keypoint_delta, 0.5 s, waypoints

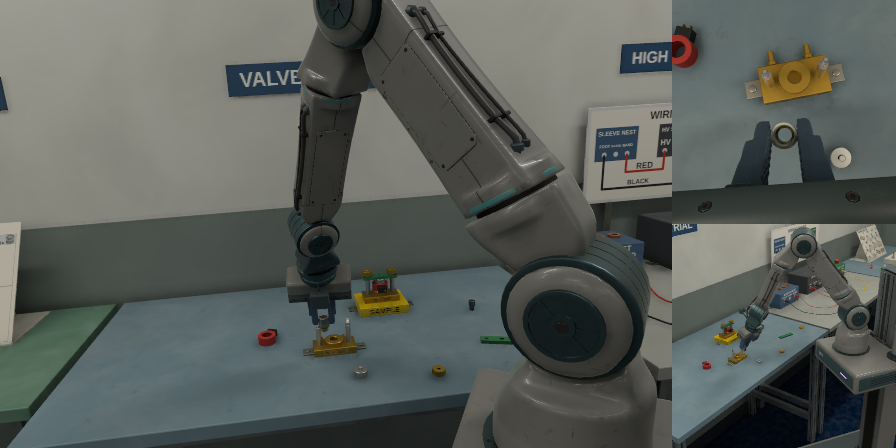R -48 380 823, 0 89 46, 100 0 1, 20. Base. Camera 489, -1 24 97, 100 6 0

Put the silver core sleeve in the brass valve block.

R540503545498501497481501504 B500500500
